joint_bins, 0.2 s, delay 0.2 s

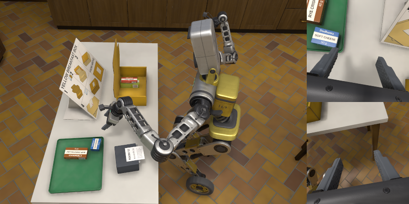R joints -37 46 104 125 -67 110 -17, 193 -455 175, 70 25 -67, 34 -94 0, 60. L joints 115 69 -103 110 -104 74 57, 508 341 119, 55 8 -83, 24 -97 7, 73. Torso joints 235. Base. Camera 45 1075 1287, 17 -62 -77, -96 -29 2

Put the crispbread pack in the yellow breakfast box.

128 128 128 128 128 128 128 139 120 124 129 95 130 115 102 169 128 128 128 128
